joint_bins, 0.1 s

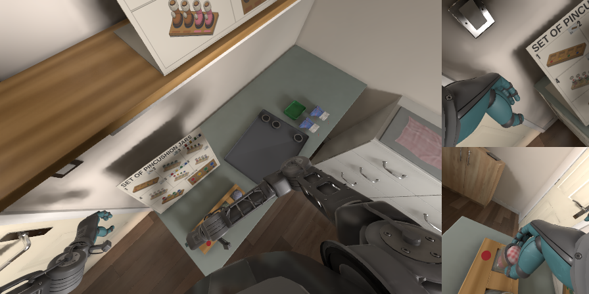R joints 36 18 -105 110 30 -48 0, 111 119 87, -1 -1 -100, -23 97 0, 50, tips 15 14 124, 24 78 125, 6 79 125, -10 40 63. L joints -23 117 -41 138 -12 -44 134, 296 428 209, 0 2 -100, -96 -28 -1, 29, tips 15 -25 124, 24 -69 125, 6 -69 126, -10 -40 66. Torso joints 614. Base. Head -19 69. Camera 213 -19 872, 34 -12 -93, -33 -94 0

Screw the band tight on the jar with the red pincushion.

103 131 140 131 88 115 162 92 128 128 128 128 127 128 128 128 128 128 128 127 128 128 128 128 128 128 128 78 128 128 128 128 128 128 128 128 128 128 128 128 128 128 128 128 128 128
